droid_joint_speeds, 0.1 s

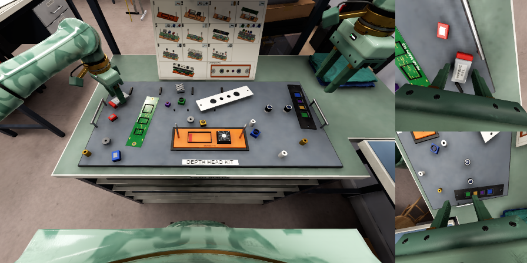R joints 125 61 -105 102 -114 113 -87, 495 -335 188, 1 1 -100, 100 0 1, 49. L joints 80 43 -68 79 112 -116 35, 583 300 40, 0 1 -100, 60 80 0, 49. Torso joints 254. Base. Head 0 58. Camera 171 0 453, 53 0 -85, 0 -100 0

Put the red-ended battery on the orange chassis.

[0.00, 0.00, 0.00, 0.00, 0.00, 0.00, 0.00, 0.56, -0.05, -0.01, 0.01, -0.03, -0.06, 0.06, -0.05, 0.55, 0.000, 0.000, 0.000, 0.00, 0.00, 0.00]
